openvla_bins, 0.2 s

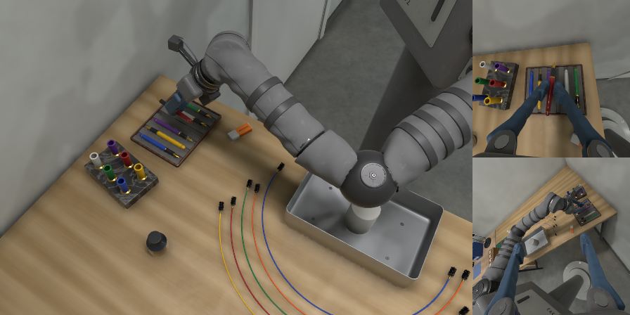R 146 -434 754, -31 93 20, -63 -36 69, 124. L -143 -121 971, -51 27 81, 66 -48 58, 10. Camera 836, 0 -54 -84

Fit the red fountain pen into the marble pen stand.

128 128 128 128 128 128 255 123 127 116 104 129 145 16
